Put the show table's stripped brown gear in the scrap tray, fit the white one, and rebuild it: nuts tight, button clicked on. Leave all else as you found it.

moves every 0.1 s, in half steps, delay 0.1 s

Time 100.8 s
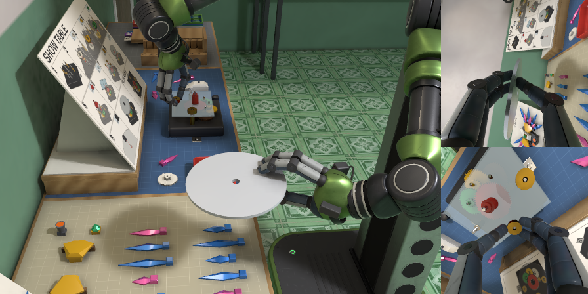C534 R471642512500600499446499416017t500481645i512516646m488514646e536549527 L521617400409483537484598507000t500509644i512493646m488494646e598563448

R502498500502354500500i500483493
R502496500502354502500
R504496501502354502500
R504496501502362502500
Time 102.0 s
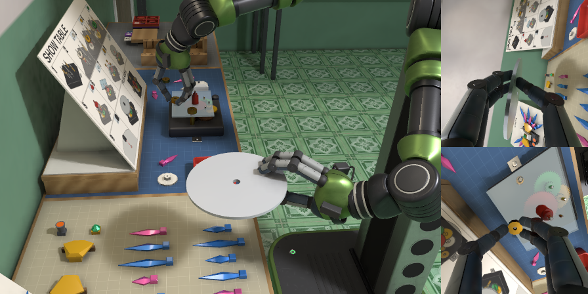C534 R471642512501600500593499464018t500481645i512516647m488515646e564561538 L522617400409483536484598507000t500509644i512493646m488494646e598563448

R502494502500616500500t500498500
R502496502500632500500t500499500i500502500
R502496502502642500500t500501500
R502498502502644500500
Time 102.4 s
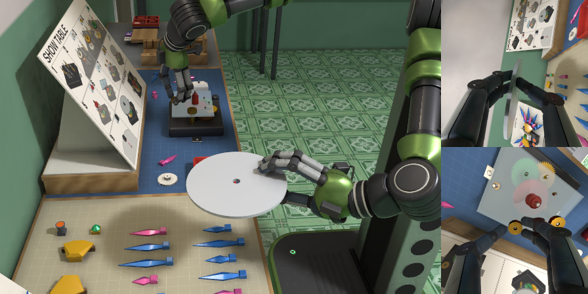C534 R472641512501600499557499418023t500478644i512519646m488518646e556559533 L521617400409483537484598507000t500509644i512493646m488494646e598563448

R504498501502644498500
R504498501502644498500i500502500m500503500
R506498501500646498500t500499501m500503501
R505498503500638498500
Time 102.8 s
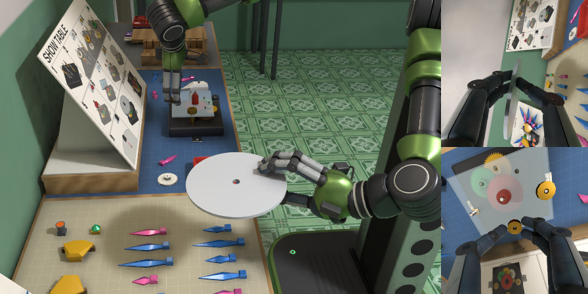C534 R472641512499600499478499402022t500479644i512520646m488518646e542552528 L521617400409483536484598507000t500509644i512493646m488494646e598563448

R505500503499624496500
R504500501499598496500t500503500i500496500m500496500
R504498501498570498500t500504500
R504498501500542498500i500496500m500495500
